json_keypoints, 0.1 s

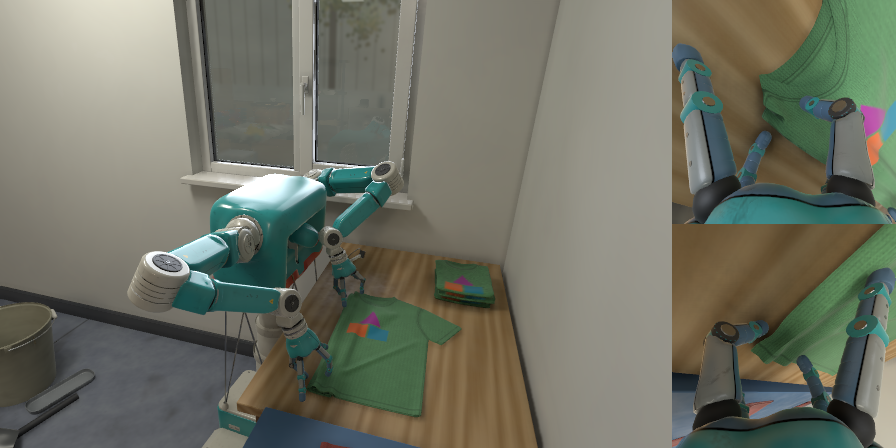R 327 -381 827, 40 3 -92, 92 7 40, 49, tips 0 -31 123, 93 0 111, 0 31 123, -93 0 112. L 297 20 826, 40 3 -92, 91 6 40, 49, tips 0 31 123, 93 0 111, 0 -31 123, -96 0 109. Base. Camera 624 -1112 1560, -31 87 -38, 94 34 3
{"right": {"points": [279.5, -385.4, 936.9, 295.4, -383.6, 813.1, 358.4, -378.9, 840.4], "thumb": [0.0, -31.3, 122.8], "index": [93.3, 0.0, 111.3], "middle": [0.0, 30.9, 122.8], "ring": [-92.5, 0.0, 111.8]}, "left": {"points": [249.1, 16.8, 935.6, 328.4, 22.2, 839.3, 265.4, 17.9, 811.8], "thumb": [0.0, 31.4, 123.1], "index": [93.4, 0.0, 111.0], "middle": [0.0, -30.8, 122.8], "ring": [-96.0, 0.0, 108.8]}, "base": [0.0, 0.0, 0.000]}

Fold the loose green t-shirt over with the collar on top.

{"right": {"points": [276.0, -386.7, 939.0, 288.7, -385.1, 814.7, 352.7, -380.4, 840.6], "thumb": [0.0, -31.8, 122.8], "index": [95.4, 0.0, 108.9], "middle": [0.0, 31.1, 122.9], "ring": [-95.4, 0.0, 108.9]}, "left": {"points": [246.1, 16.3, 938.5, 322.5, 21.7, 840.0, 259.4, 17.4, 814.4], "thumb": [0.0, 31.2, 123.1], "index": [96.6, 0.0, 107.9], "middle": [0.0, -31.1, 122.9], "ring": [-96.1, 0.0, 108.8]}}
